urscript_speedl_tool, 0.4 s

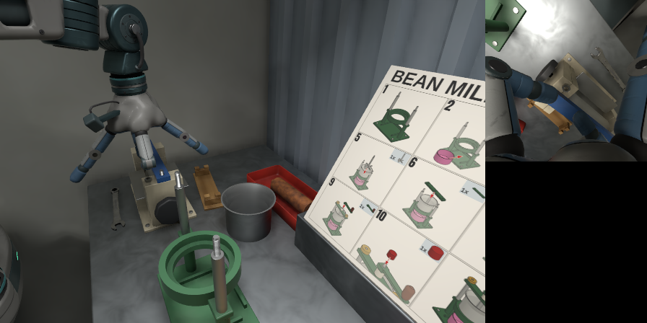R -202 286 504, 0 100 0, -44 0 90, 34, tips 0 -27 127, 124 0 138, 0 26 127, -124 0 138. Base. Camera 431, -1 48 88, 100 2 0

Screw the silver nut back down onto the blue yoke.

speedl(in_tool([0.001, 0.000, 0.030, 0.00, 0.00, 0.06]), a=5)
rq_move(218)
set_thumb([0.000, 0.014, 0.004])
set_index([0.001, 0.000, -0.002])
set_middle([0.000, -0.011, 0.006])
set_ring([-0.007, 0.000, -0.004])
set_base([0.000, 0.000, 0.000])
